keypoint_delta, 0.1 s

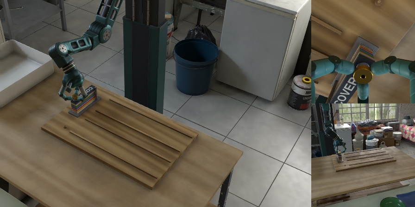R -333 1221 1499, 0 100 0, -83 0 55, 29, tips 0 -24 136, 19 11 136, -19 11 136. Base. Camera 1326, 2 64 77, 100 -3 0

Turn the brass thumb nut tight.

R498500499505499521499500482t500503501i499500500m501500500 B500500500
